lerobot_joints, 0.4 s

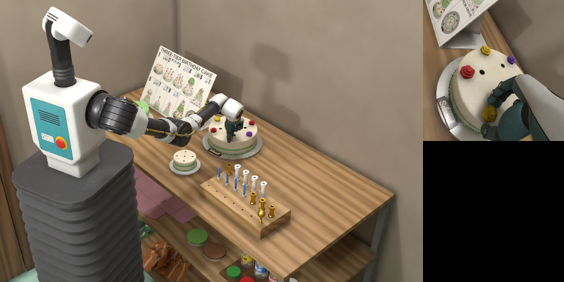R joints 47 6 44 22 -60 -29, 660 -251 99, -3 2 -100, 94 35 -2, 36, tips 15 21 125, 23 72 126, 6 72 125, -10 40 66, -22 39 59. Torso joints 446. Base. Camera -1124 -1124 1443, 72 39 -57, 48 -88 0
{"j1.pos": 47.5, "j2.pos": 6.3, "j3.pos": 43.9, "j4.pos": 22.2, "j5.pos": -59.9, "j6.pos": -28.9, "grip.pos": 37, "thumb_x.pos": 14.6, "thumb_y.pos": 21.2, "thumb_z.pos": 124.6, "index_x.pos": 23.4, "index_y.pos": 71.8, "index_z.pos": 125.8, "middle_x.pos": 6.3, "middle_y.pos": 71.8, "middle_z.pos": 125.1, "ring_x.pos": -10.2, "ring_y.pos": 40.4, "ring_z.pos": 65.6, "little_x.pos": -21.7, "little_y.pos": 39.0, "little_z.pos": 59.4, "t1.pos": 446.4, "forward.pos": 0.0, "left.pos": 0.0, "turn_left.pos": 0.0}

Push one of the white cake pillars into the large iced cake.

{"j1.pos": 44.1, "j2.pos": 6.9, "j3.pos": 54.6, "j4.pos": 20.3, "j5.pos": -66.4, "j6.pos": -24.5, "grip.pos": 40, "thumb_x.pos": 14.7, "thumb_y.pos": 20.2, "thumb_z.pos": 124.6, "index_x.pos": 23.5, "index_y.pos": 73.8, "index_z.pos": 125.8, "middle_x.pos": 6.3, "middle_y.pos": 73.8, "middle_z.pos": 125.1, "ring_x.pos": -10.3, "ring_y.pos": 40.1, "ring_z.pos": 66.2, "little_x.pos": -20.7, "little_y.pos": 38.6, "little_z.pos": 59.8, "t1.pos": 446.4, "forward.pos": 0.1, "left.pos": 0.2, "turn_left.pos": 0.0}
